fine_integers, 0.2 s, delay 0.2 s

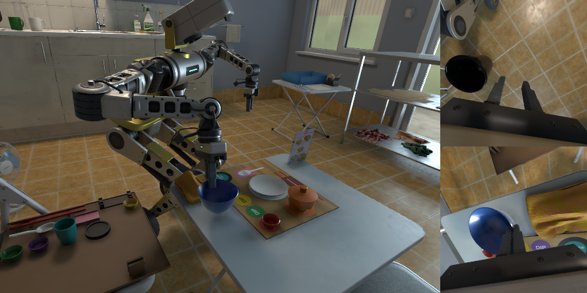R 372 -416 606, 17 -24 -95, -71 64 -29, 2. L 265 399 597, 0 0 -100, 0 100 0, 36. Base. Camera 605 -1009 1012, -31 86 -41, 93 35 4
37216,-41631,60579,-12291,27917,-4558,216,26503,39929,59745,38,31405,2,3595,0,0,0

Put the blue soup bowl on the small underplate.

43003,-32752,61444,-18692,23424,-4255,0,26498,39938,59739,37,31403,-5,3595,-12,1,-2
